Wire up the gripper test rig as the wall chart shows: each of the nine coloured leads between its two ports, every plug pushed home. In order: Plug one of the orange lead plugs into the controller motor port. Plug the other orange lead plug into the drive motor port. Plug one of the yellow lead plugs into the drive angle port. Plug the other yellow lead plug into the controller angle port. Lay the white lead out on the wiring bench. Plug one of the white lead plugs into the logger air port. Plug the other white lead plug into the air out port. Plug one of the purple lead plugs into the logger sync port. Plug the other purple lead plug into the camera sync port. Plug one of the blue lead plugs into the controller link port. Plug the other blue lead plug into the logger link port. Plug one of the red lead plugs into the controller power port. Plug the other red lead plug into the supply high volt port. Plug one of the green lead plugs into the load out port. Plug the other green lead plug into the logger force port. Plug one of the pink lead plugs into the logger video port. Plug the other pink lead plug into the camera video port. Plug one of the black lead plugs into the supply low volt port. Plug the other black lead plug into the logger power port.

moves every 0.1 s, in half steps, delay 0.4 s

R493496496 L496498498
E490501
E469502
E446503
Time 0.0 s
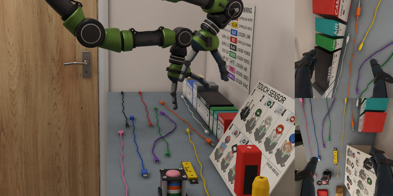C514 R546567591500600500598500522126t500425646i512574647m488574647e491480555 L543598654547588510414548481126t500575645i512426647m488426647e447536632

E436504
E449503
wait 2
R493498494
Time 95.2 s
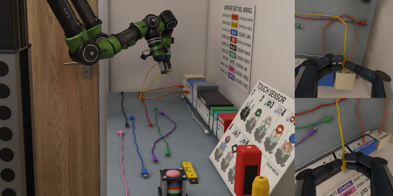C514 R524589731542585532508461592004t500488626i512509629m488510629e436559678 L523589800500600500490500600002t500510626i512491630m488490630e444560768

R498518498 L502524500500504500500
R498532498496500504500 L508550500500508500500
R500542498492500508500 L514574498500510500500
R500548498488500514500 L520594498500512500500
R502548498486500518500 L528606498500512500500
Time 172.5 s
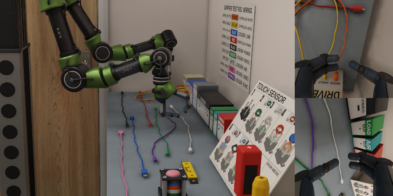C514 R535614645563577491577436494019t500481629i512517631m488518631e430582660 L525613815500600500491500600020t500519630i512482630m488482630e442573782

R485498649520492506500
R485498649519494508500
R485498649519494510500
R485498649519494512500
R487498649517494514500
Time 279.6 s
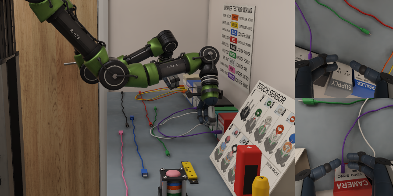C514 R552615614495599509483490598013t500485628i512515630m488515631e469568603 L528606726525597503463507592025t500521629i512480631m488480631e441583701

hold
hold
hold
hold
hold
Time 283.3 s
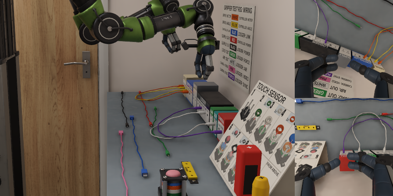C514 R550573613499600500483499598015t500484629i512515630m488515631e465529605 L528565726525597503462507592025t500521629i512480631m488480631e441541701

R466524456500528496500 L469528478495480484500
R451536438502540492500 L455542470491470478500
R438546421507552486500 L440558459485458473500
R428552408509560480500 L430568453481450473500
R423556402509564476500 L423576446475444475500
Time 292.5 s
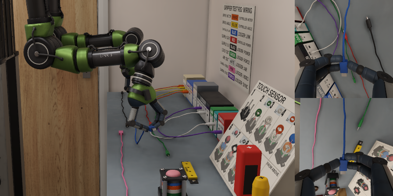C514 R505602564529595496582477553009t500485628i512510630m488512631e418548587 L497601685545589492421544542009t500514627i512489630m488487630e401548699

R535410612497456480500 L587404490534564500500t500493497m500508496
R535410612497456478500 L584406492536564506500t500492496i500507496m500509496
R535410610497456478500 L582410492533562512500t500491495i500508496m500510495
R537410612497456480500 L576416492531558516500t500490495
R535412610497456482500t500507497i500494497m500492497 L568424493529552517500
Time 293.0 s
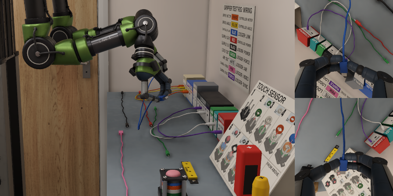C514 R513584586543590504558470576009t500485628i512510630m488512631e415548588 L515582683547587488452537580010t500514627i512489630m488487631e414547696

R533418602497460484500 L552440495523540515500t500492496i500507496m500509496
R528426591497466486500 L536456496515530511500t500494497i500506497m500507496
R521442571498474490500m500492496 L518474497
R514458551498480492500 L506486500504508502500
R507474528
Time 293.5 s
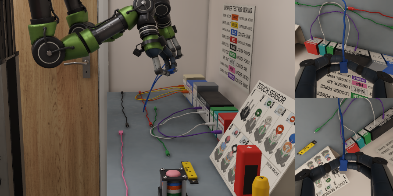C514 R521566608552584515528466590010t500484628i512510630m488512631e420547590 L531565681535593490487515598009t500514627i512489630m488487631e434543690

L498498500
hold
hold
hold
hold
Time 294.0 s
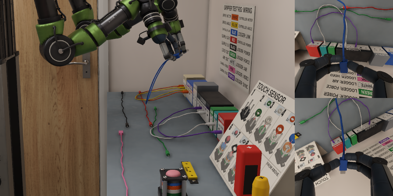C514 R525556620554581522512467594010t500484628i512510630m488512631e426546594 L534561681530595492496509599010t500515628i512489630m488487631e441541688

hold
B499505500
B499515501
B499527502
B500536503
B499545504
B499553505
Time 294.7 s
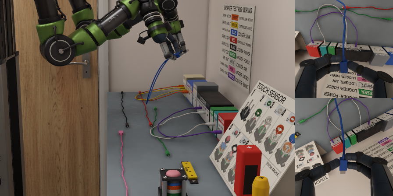C514 R525556620554581523511466593010t500484628i512510630m488512631e426546595 L534561681530595492496509600010t500515628i512489630m488487631e441541689

B499559505
B499562505
B498564505
B498564506
B498562506
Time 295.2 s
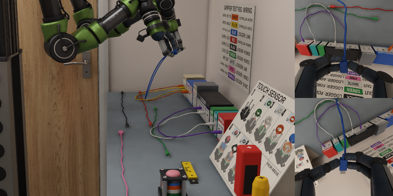C514 R523556646554581524510466594010t500484628i512510630m488512631e426546622 L532561707530595493495509599010t500515628i512489630m488487631e438541717

B499558505
B499552504
B499545504
B499537504
B499527503
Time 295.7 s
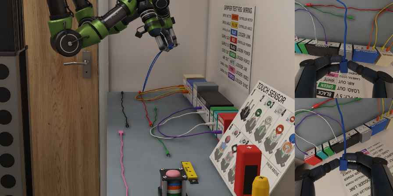C514 R521556682553581524508466594010t500484628i512510630m488512631e423546656 L528561743531595493493510599010t500515628i512489630m488487631e434541751

B500516501
hold
hold
hold
hold
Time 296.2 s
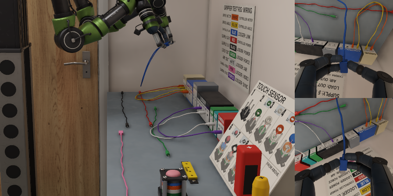C514 R519556705553581525507467594010t500484628i512510630m488512631e422546674 L525561766531595493492510599010t500515628i512489630m488487631e432541769

hold
hold
hold
R498502500 L498502500
R498510498e502510500 L498510498e502510500
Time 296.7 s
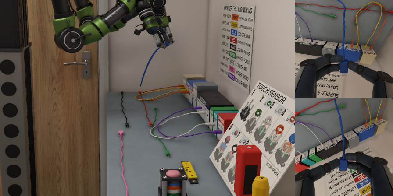C514 R519556704553581525507466594010t500484628i512510630m488512631e422546674 L526561765531595494492509599010t500515628i512489630m488487631e432541769

R498522496e502524500 L498522496e502524500
R498538498e504540502 L498536498e502540500
R498550500e502550500 L498550500e502550500
R498564502e498556500 L498562502e500556500
R498566502e498558498 L498566502e498558502
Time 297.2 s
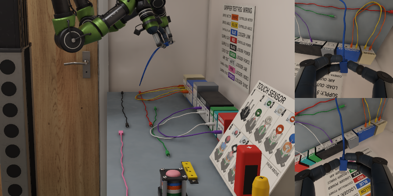C514 R519556705553581525507466594010t500484628i512510630m488512631e422547674 L526562766531595493492510599010t500515628i512489630m488487631e432541769

R496562502e498558500 L498562502e500558500
R496558500e500558500 L498558500e500556500
R496556500e502556500 L498556500e502556500
R498556500e502556500 L496556500e502556500
R498556500e502556500 L496556500e502556500
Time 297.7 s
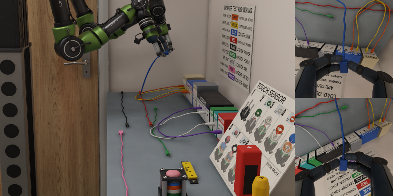C514 R519567704553581525507466594010t500484628i512510630m488512631e421556674 L526572765531595494492509599010t500515628i512489630m488487631e432550769

R498554500e504556500 L498554500e502556500
R498554500e504556500 L498554500e502556500
R498556500e502556500 L498556500e502556500
R498554500e502556500 L498554500e502556500
R498556500e502556500 L498554500e502556500
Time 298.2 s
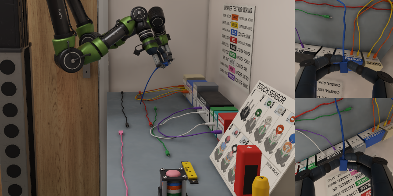C514 R519580704553581525507466594010t500484628i512510630m488512631e421570674 L525585765531595494492509599010t500515628i512489630m488487631e432564769

R498556500e502556500 L498554500e502556500
R498554500e502556500 L498554500e502556500
R498552500e504556502 L498552500e502556500
R498544500e508556503 L498546500e506554499
R498534500e508546503 L498534500e506546499
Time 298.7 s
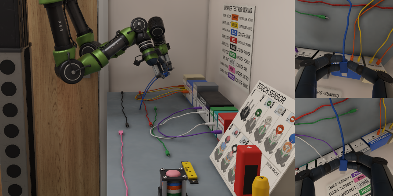C514 R519590704553581525507466594010t500484628i512510630m488512631e421579674 L526595765531595494492509599010t500515628i512489630m488487631e432573769

Re506530503
hold
hold
hold
hold
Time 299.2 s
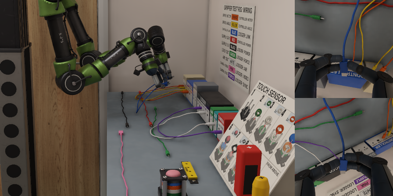C514 R519600704553581525507466594010t500484628i512510630m488512631e422590674 L526605765531595494492509599010t500515628i512489630m488487631e432584769

R506500501 L500500500500504504500
R516500502498500502500 L506502501499508508500
R526500502 L512504501498514518500
R530500505498500504500 L520510502498518524500
R530500505498500504500 L528524503499520532500
R528500505 L536538501501520536500
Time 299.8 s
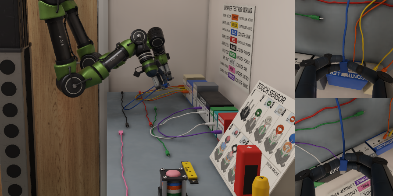C514 R519601704553581525507466594010t500484628i512510630m488512631e423591675 L526606765530595493492509599010t500515628i512489630m488487631e433585769

R518500502498500502500 L540554504501514534500
L540564502503508530500t500493496m500508496
L540564504502504522500t500492496i500507496m500509496
L540558504502502516500t500490495i500508496m500510495
L536542505501500510500
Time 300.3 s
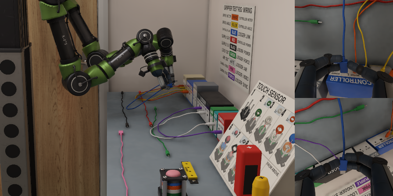C514 R525601705551582524507468594010t500484628i512510630m488512631e428590677 L530609766513599490502510600010t500515628i512489630m488487631e442581768

L532528503i500509495
L524514502
L516508502t500492496i500507496m500509496
L508502501t500494497i500506497m500508496
hold
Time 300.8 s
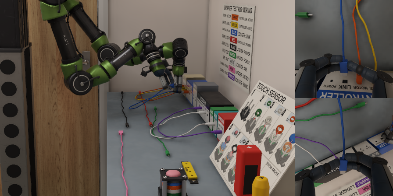C514 R526601705551583523508469595010t500484628i512510630m488512631e429589677 L538622766495600492504509600009t500514628i512489630m488487631e456571767

hold
Lt500493497
hold
hold
hold
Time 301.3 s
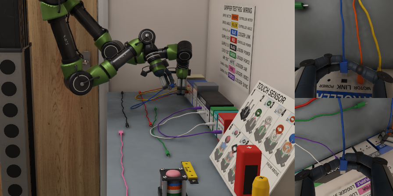C514 R526601705551583523508469595010t500484628i512510630m488512631e429590677 L541624767495599491504509600009t500515628i512489630m488487631e458570767

hold
R500500500 L498498500
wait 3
R498498500
hold
hold
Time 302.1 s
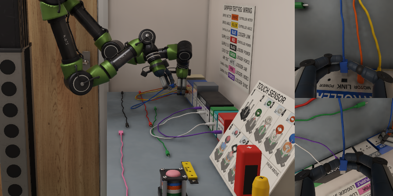C514 R526601705551583523508469595010t500484628i512510630m488512631e429589677 L542624767495600491504509600010t500515628i512489630m488487631e458570767

L500498500502500500500
L504496500502498500500
L506496499504498500500
L510496499504496500500
L510496499504496500500
L512496501
L512496501
L512496503504500498500
L512498503506500501500
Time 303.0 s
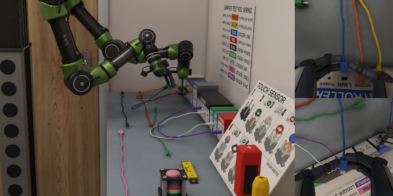C514 R526601705551583523508469595010t500484628i512510630m488512631e429589677 L543623766495600493502507600010t500515628i512489630m488487631e460568766

L514496501508500501500
L514496501t500492496
L518496502t500491495i500507496m500509495
L520496504502500498500t500490494i500508495m500510495
L520496504t500489494i500509495
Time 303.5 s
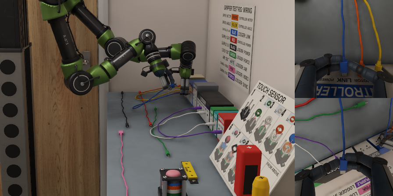C514 R526601705551583523508469595010t500484628i512510630m488512631e429589677 L545623767495600495502505600010t500515628i512489630m488487631e462565766

L520496504
L520494504
L520494504
hold
hold
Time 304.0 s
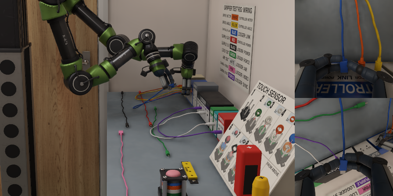C514 R526601705551583523508469595010t500484628i512510630m488512631e429589677 L547623767494600498501502600009t500514628i512489630m488487631e465562765

hold
hold
L504494500
L496494500
L492496499
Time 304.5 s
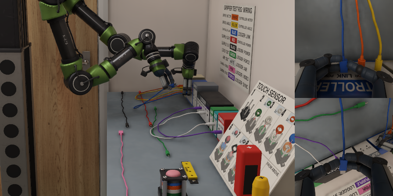C514 R526601705551583523508469595010t500484628i512510630m488512631e430589677 L548623767494600498502502600009t500514628i512489631m488487631e466561765

L492496499
L492496499
hold
Lt500491495i500508496
Lt500490494i500509495m500511495
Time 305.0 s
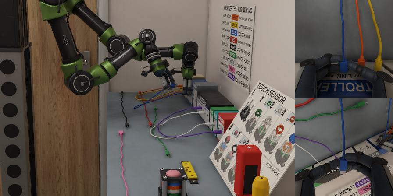C514 R527601705551583523508469595010t500484628i512510630m488512631e430589677 L548623767495600498502502600009t500514628i512489630m488487631e465562765

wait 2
R500500500496496504500 L492492499t500491495i500507496m500509495
R504502500491490507500 L488484499t500496498i500501498m500503497
R514506501485480515500 L476472498500500498500t500502501i500495500m500497499
R522508504480470524500 L460460498501498494500t500504501i500493500m500495499
R528512505473460534500 L439452504502494484500t500505501i500493501m500495500
R536516505470454539500 L424452517500490476500m500497501
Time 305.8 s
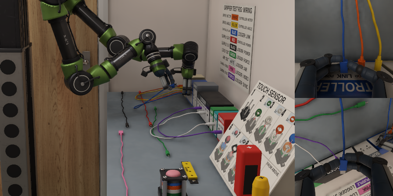C514 R526602705550583523507469595010t500484628i512510630m488512631e429589677 L548623767495600498502502600009t500514628i512490630m488487631e465563765

R540526506472456544500 L414456540499480470500t500501500m500499500
R542536506476462544500t500508496 L412460564495472463500
R542552506480472540500 L415464588494460461500
R544564506485482535500t500509495i500492496m500491495 L420468603492454461500
R544570506489490527500t500510494m500490494 L430470606491454463500
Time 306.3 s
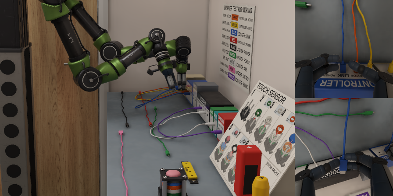C514 R530604706531593519491483598010t500484628i512510630m488512631e440586681 L540616768502600499499501600020t500519629i512483631m488482631e455572766

R546566504492496521500t500511494i500491495 L438474599491456467500
R542552502 L452478578495466473500
R538536502495500508500 L464484557496474482500
R528522501498500502500 L479490532
R520510502 L489494515501492494500
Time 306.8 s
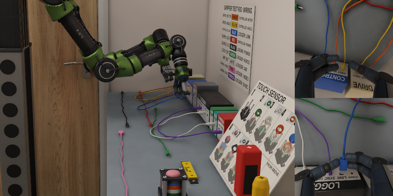C514 R539615707501600509476491597009t500485628i512510630m488512631e456577687 L525609784528596498476509597020t500519629i512482631m488482630e433585774

hold
L496498502
L496498500500500500500
hold
hold
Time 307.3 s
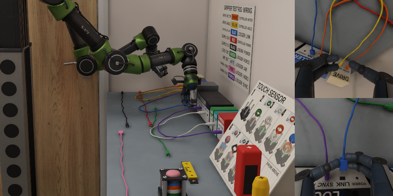C514 R546623707494600506476493597009t500485628i512510630m488512631e464570689 L519606795540592501461516591020t500519629i512482631m488482630e425589777

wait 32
R500500498500500502500
R504500498
R510500501502502504500
R512498501502502504500
R512498501
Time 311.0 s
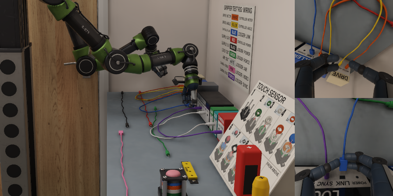C514 R547623708495600506476493597009t500485628i512510630m488512631e465570690 L519606795541591501461516591020t500519629i512482631m488482630e424589777

R512498501500500502500
R512498501498500502500
R512498501494500501500
R514496501492500499500
R514496501492500499500
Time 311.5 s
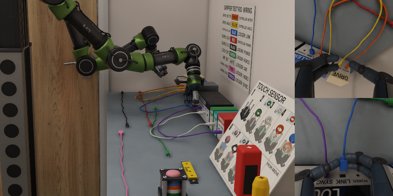C514 R549623708493599507477491597009t500485628i512510630m488512631e468566690 L519606795541591501461516591020t500519629i512482631m488482630e424589777

R516496502494500497500t500509496i500492496
R518496500t500510494i500491495 L500500500
R522498500
R522496500
R522496500
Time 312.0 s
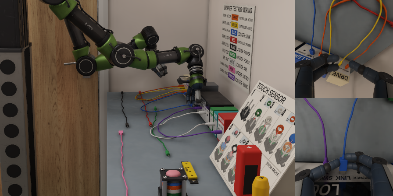C514 R551623708492600503477495597009t500485628i512510630m488511631e471563692 L519606795541591501461516591020t500519629i512482631m488482630e424589777

R520494500
hold
hold
hold
R504494500
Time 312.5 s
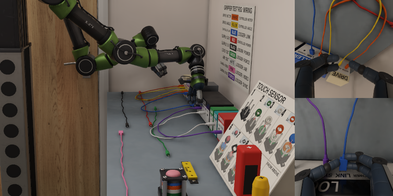C514 R553623708492600502477496597009t500485628i512510630m488511631e473560693 L518606796541591501461516591020t500519629i512482631m488482630e425589777

R496496500
R492496499
R490496499
hold
Rt500509496i500493496m500491496
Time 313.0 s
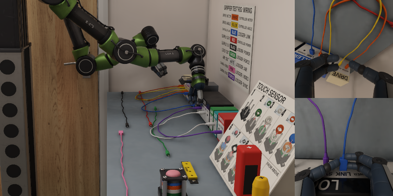C514 R553623708493600502477497597009t500485628i512510630m488511631e473560693 L519606796541591501461516591020t500519629i512482631m488482630e425589777

Rt500507496m500492496
Rt500509496m500491496
Rt500510495i500492496m500490495
Rt500511494i500492495
Lt500501500m500499500
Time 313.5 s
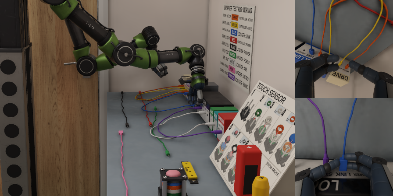C514 R553623708493600502477496597009t500484628i512510630m488511631e472562693 L519606796541591501461516591020t500519629i512482631m488482630e425589777

R492492497t500508496i500496497m500494496
R488484497t500501499i500503499m500501498
R474472496498500498500t500497501i500508500m500506499
R460460496499500494500t500497501i500509500m500506499
R444456495499500492500t500496501i500507501m500506500
R438458492497500490500t500498501i500503501m500503501
R442468492497500490500
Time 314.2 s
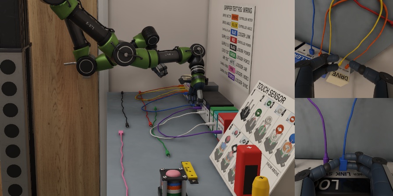C514 R553623708492600502477496597010t500484628i512510630m488512631e472562693 L519606796541591501461516591021t500520629i512482631m488482630e424589777

R452478493
R470488497m500499500
hold
hold
R496498498500500500500
